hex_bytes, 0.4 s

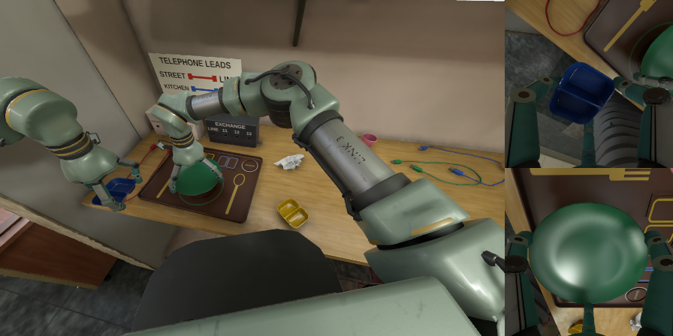R -192 459 368, 0 100 -1, 70 0 72, 142, tips 0 -89 142, 78 45 142, -79 45 141. L -350 380 248, 0 100 -1, 55 1 84, 80, tips 0 48 147, 43 -26 147, -40 -23 147. Base. Head -9 49. Camera 1326, 0 75 66, 100 0 0

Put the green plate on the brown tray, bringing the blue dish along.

8057FF8CD7F08067E400080080080080080080080080080080080080080080080089F80080080080080080080B814800800800800800800
